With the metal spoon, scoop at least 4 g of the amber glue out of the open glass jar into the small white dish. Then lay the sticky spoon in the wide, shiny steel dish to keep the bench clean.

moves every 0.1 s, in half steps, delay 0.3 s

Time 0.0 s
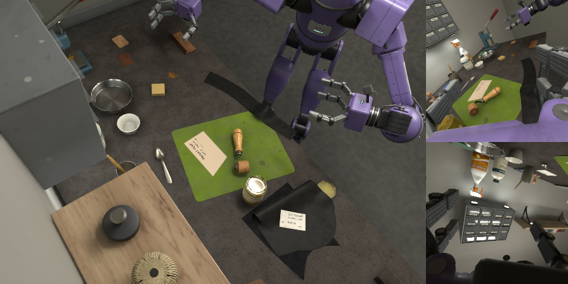C559 R477737503449519416586503449128e540721633 L598729427409515539541519589128e702773447

hold
L497504492500496497500
L494508480501492493500
L490514467504486490500
L485520453504478484500
L482522442504474482500
L480524438506472480500
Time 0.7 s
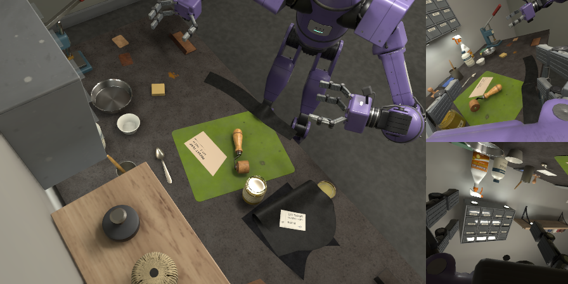C559 R477737504449519416586503449128e540721633 L597730424408518535538517591128e703772446

L480528435506470480500
L480528435504470479500
L480528435506470477500
L479528433506470477500e489470472
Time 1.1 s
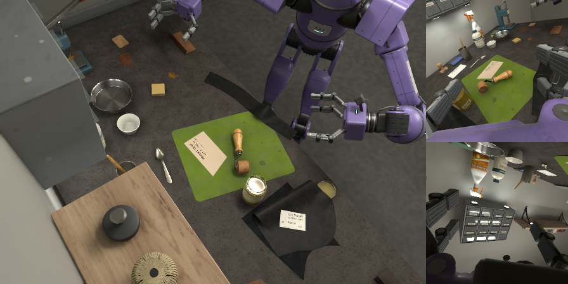C559 R477737504449519416586503449128e540721633 L593735411406530518521508597128e705766443

L479526433504468479500
L480526435504468479500
L480528438506470480500
L478530438506472480495
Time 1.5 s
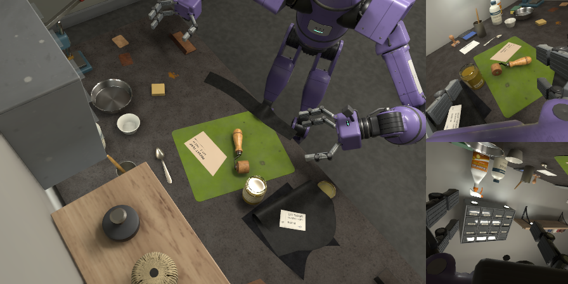C559 R477737504449519416586503449128e540721633 L588741397410544499500502600128e704759437

L471536445503478483500
L465544456501482487490
L458550469503488492500
L453552479501494496487
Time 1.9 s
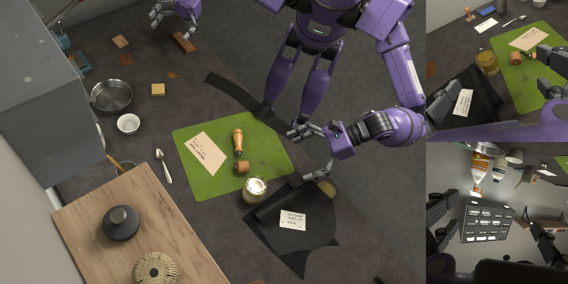C559 R477737504449519416586504449128e540721633 L583747383420557483479500598128e699753430

L459546487
L469536491
L482522496
L492508500
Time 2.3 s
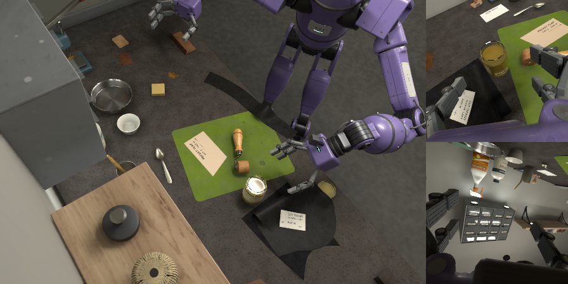C559 R477737503449519416586503449128e540721633 L574759377424562479472500596115e689754427

hold
hold
L490508496500500500497
L480520491500500500490
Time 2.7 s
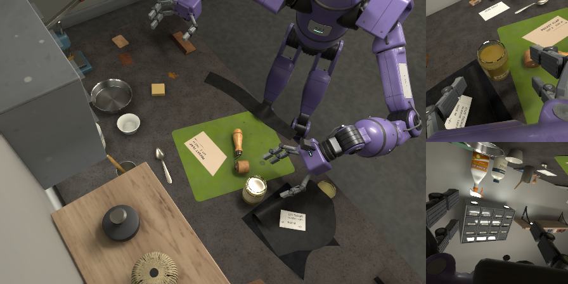C559 R477737504449519416586503449128e540721633 L571762376424562478472500596115e685756428

L466530489
L459536487500500500483
L459536487
L463532489500500500484
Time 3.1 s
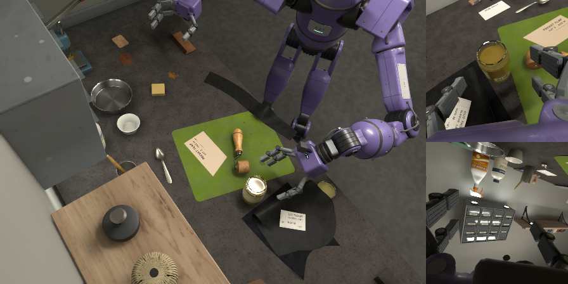C559 R477737504449519416586503449128e540721633 L568765375424562478472500596115e683757427

L470524490
L477520494
L483514497
L487508496
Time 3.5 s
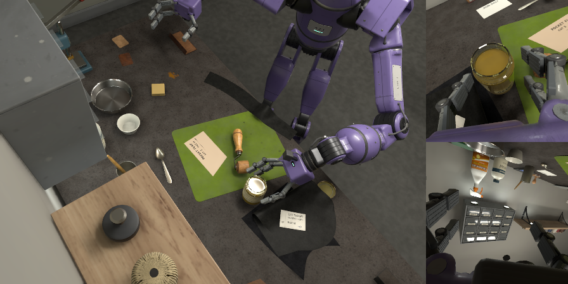C559 R477737503449519416586503449128e540721633 L559772372424562479473500596092e675759427

L494504497
L499502499500500500497
L500502500500500500460
L500500500500500500460
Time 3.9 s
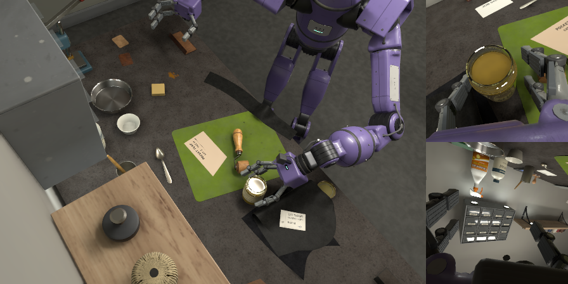C559 R477737504449519416586503449128e540721633 L555775371424562479473500596092e671760427

L500500500500500500460
L500500500500500500460
L500500500500500500460
L500500503500500500490
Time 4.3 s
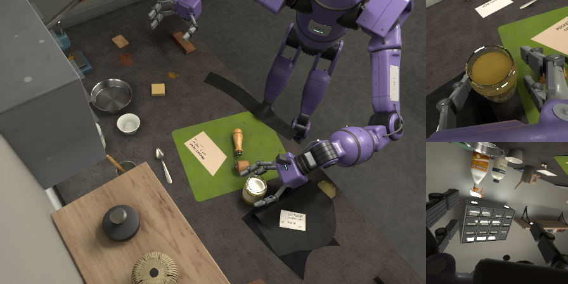C559 R477737504449519416586503449128e540721633 L555775371424562479473500596085e671760427

L501500501500500500490
L500500500500500500490
hold
hold
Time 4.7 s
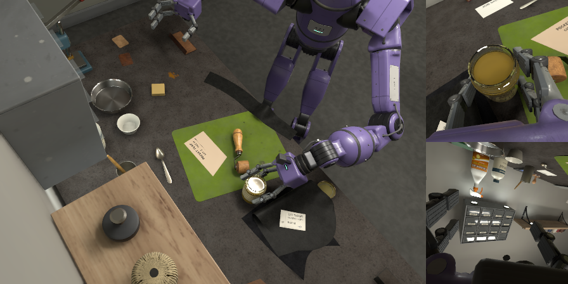C559 R477737504449519416586503449128e540721633 L555775371424562478473500596068e671760427

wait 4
L500492500
L500484500
L494470503
L487462510
L476458521
L462460532e470494496
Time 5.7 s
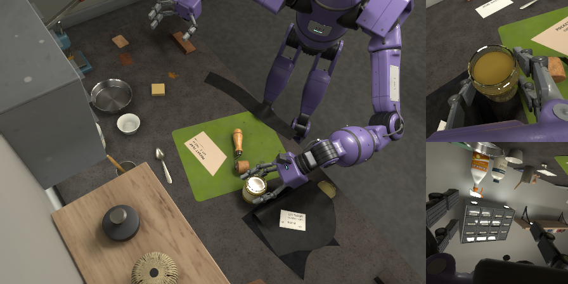C559 R477737503449519416586503449128e540721633 L555774371424562479473500596068e671759427

L443466545
L432470553
L428474558500504500500
L428480561499506501500
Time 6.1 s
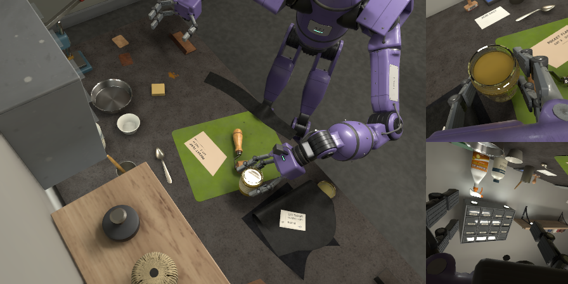C559 R477737503449519416586504449128e540721634 L550766375424562479473500596068e667757425

L428488561499508501500
L425494561500510500500
R500500500 L425496561501512501500
L425498561501512501500
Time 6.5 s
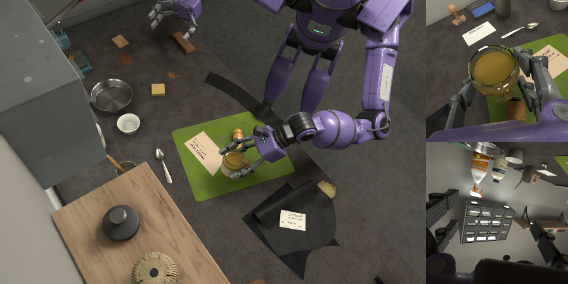C559 R477737503449519416586503449128e540721633 L535761387424562480474500597068e655756425

L426496559500510500500
L428498561500510500500
L426498562499512501500e435494522
L426498562499512501500
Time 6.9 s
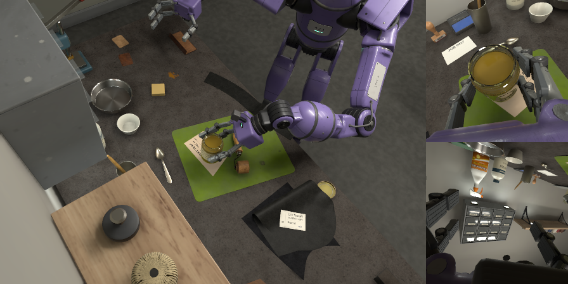C559 R477737503449519416586503449128e540721633 L518761400422562487483500599068e642754427

L425496561500512500500
L425498561500510500500
L428500561500510500500
L430502558499510501500
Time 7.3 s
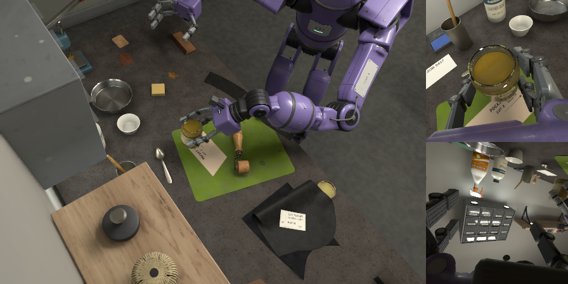C559 R477737503449519416586503449128e540721633 L501761414422562493491500600068e627752431

L436506552500508503500
L443514548501506501500
L452522539
L457528534
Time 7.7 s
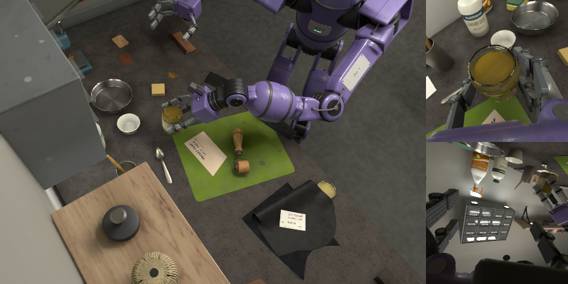C559 R477737503449519416586503449128e540721633 L484761427421562499499500600068e613747438

L463532531
L466532528
L473528521
L482524515
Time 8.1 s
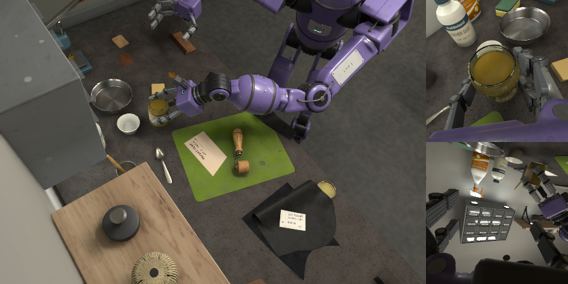C559 R477737503449519416586503449128e540721633 L473766436421562502502500600068e603745445

L490520510
L496514504
L499510501
L500506500
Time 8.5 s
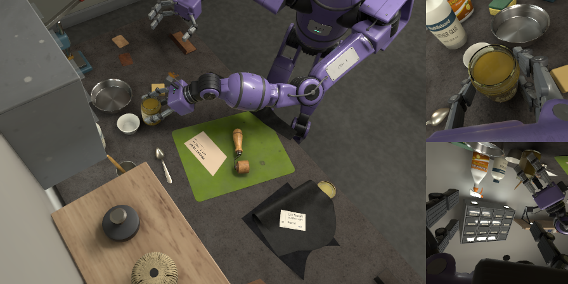C559 R477737503449519416586503449128e540721633 L466773441421561502502500600068e598745451

hold
hold
L501500499500500500532
hold
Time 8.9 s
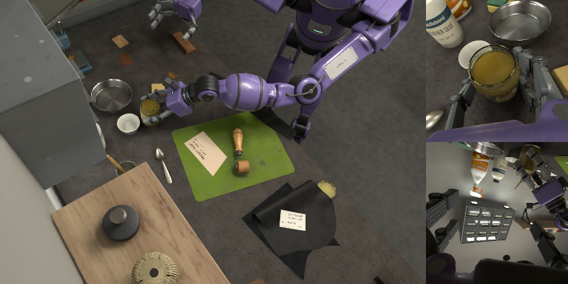C559 R477737503449519416586503449128e540721633 L465775442421561502502500600068e597746452

hold
hold
hold
hold
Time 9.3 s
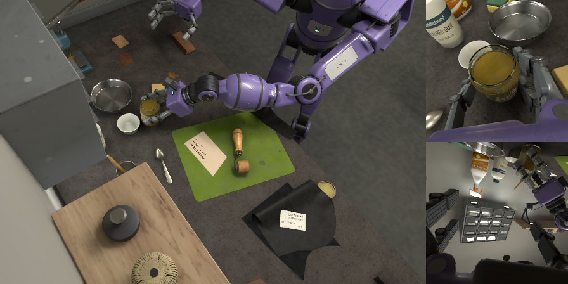C559 R477737503449519416586503449128e540721633 L465775442421561502502500600068e597746452

hold
hold
hold
hold
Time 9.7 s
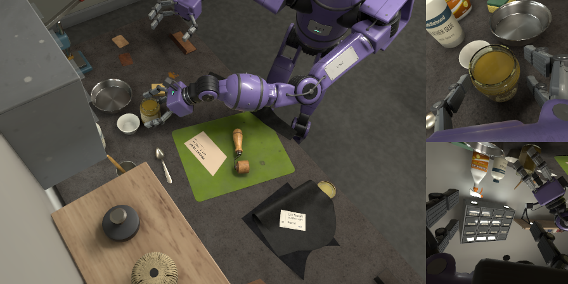C559 R477737503449519416586503449128e540721633 L466775442421561502502500600100e597746452

hold
hold
L506496500
L517486500
L530472499
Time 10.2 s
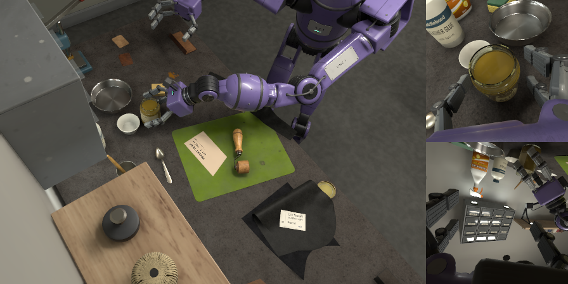C559 R477737503449519416586503449128e540721633 L466775442421561502502500600100e598746452

L541460499e533516473
L551454497
L561452493
L569454488
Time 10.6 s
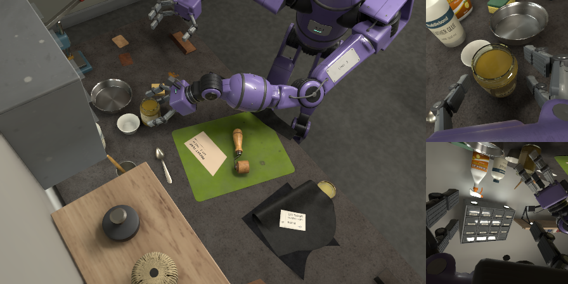C559 R477737503449519416586503449128e540721633 L469772442421561502502500600100e601748449

L581458482
L588462475
L592464471
L596468469
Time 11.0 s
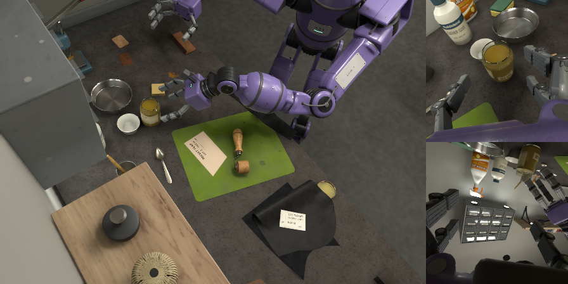C559 R477737503449519416586503449128e540721633 L482762440421561501502500600100e611751441

L596470469
L598470468e574506472
L598468468e574504475
L598468468e575498476
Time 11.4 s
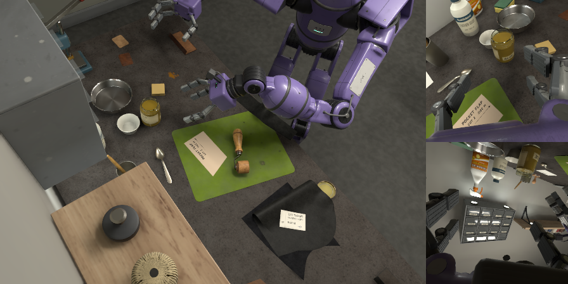C559 R477737503449519416586503449128e540721633 L502754435421561501502500600100e627753432

L595468468e576494478
L596468469e576492480
L598468468e578492485
L595468468e576490489
